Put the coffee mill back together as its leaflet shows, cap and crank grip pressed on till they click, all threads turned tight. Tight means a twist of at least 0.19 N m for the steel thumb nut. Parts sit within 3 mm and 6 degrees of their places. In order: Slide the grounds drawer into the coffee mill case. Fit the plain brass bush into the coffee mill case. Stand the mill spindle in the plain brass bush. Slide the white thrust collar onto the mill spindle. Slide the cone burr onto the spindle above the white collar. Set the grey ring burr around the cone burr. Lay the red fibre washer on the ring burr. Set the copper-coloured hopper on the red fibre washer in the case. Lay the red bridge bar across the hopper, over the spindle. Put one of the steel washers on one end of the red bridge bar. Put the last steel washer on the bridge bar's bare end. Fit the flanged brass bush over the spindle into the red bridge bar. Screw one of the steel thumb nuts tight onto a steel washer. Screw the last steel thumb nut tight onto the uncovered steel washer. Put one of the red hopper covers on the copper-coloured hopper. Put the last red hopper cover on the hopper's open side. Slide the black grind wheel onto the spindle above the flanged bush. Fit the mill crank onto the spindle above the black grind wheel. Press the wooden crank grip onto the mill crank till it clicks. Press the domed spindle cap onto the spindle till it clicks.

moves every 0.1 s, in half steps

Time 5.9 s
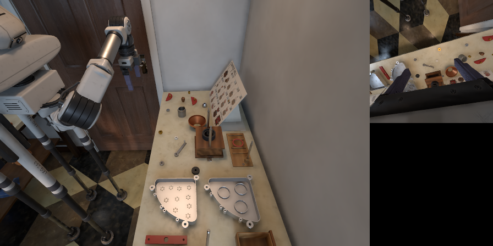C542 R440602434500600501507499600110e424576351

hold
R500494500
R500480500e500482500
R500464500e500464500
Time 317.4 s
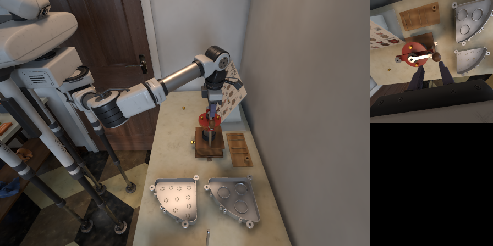C542 R523619398499600507503507400035e444580357

R471510592498476501500
R469524599498474501500
R470528601499472498500
R470536597499474498500
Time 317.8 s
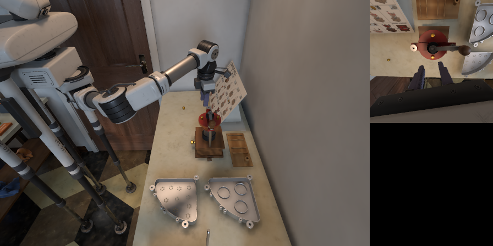C542 R517622420498600505522505403034e448581361

R471544594498476501500
R474552589498476501500
R475560586500476500500
R474564583499478498500
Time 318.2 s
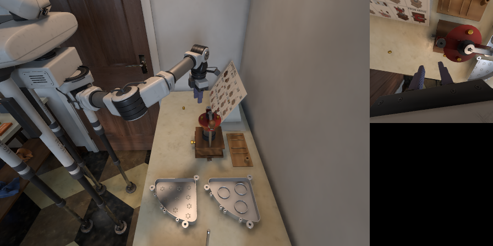C542 R511634439498600503539504408034e455585368

R475564582499478498500
R475566582500478500500
R475566582500478500500
R475566582499478498500
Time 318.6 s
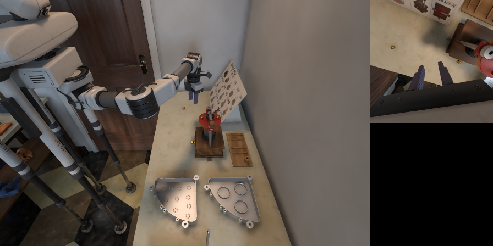C542 R506648457498600502554503416034e462591378

R475564580499478498500e531536553
R475564582499480498500e530542557
R475566582499480498500e528538562
R475566582499478498500e524534564
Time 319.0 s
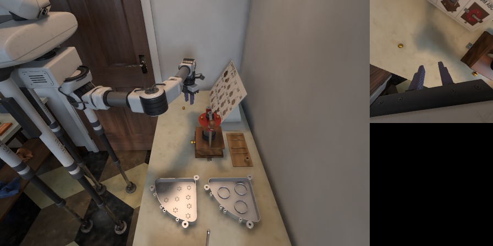C542 R501660473498600501565502424034e469599391

R475566582499478498500e521534567
R475566582499478498500e517532573
R475566582499478498500
R475562580500478500500
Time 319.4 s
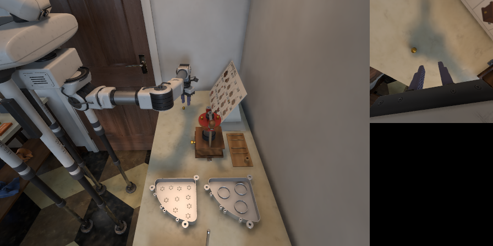C542 R495677493500600500578500438034e473606407

R477556575502480499500
R483546558501486497500
R490530536499490498500
R496512517
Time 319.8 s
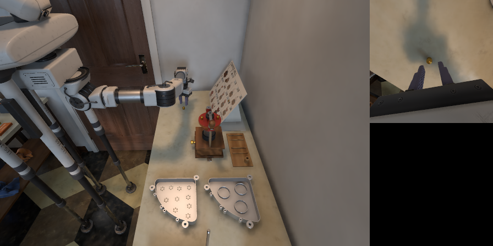C542 R491687506500600499585499448034e474611419

R498504505
hold
hold
R499510498
